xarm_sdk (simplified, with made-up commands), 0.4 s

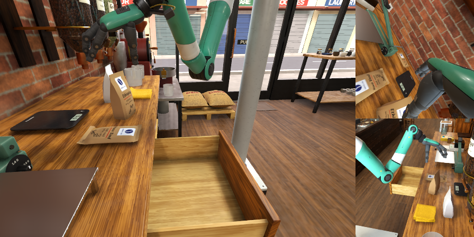R 549 357 1123, 31 -28 -91, 89 41 18, 119, tips 21 -14 152, 30 130 154, 6 130 155. Camera 383 953 1182, -7 -90 -44, -100 8 -1
arm.set_servo_cartesian([548.6, 356.5, 1123.2, 168.9, 22.4, 110.5])
arm.set_gripper_position(850)
arm.move_thumb(21.3, -13.6, 151.9)
arm.move_index(29.9, 129.6, 153.6)
arm.move_middle(5.7, 130.3, 154.5)

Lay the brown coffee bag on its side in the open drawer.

arm.set_servo_cartesian([516.3, 348.8, 1101.5, 165.9, 34.8, 120.0])
arm.move_index(30.0, 129.5, 153.6)
